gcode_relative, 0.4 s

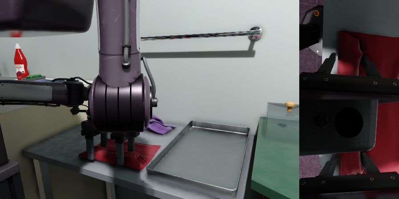R 302 -50 740, -12 -1 -99, 99 7 -12, 61. L 293 62 740, -12 0 -99, 99 6 -12, 66. Base. Camera -257 -432 1104, 86 44 -25, 44 -90 -4

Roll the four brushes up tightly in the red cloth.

T1 G91 G1 X-0.5 Y-0.2 Z-3.1 A0.6 B-4.4 C0.1 S66.3
T2 G91 G1 X-0.5 Y-0.4 Z-3.8 A0.2 B-4.6 C0.0 S65.9
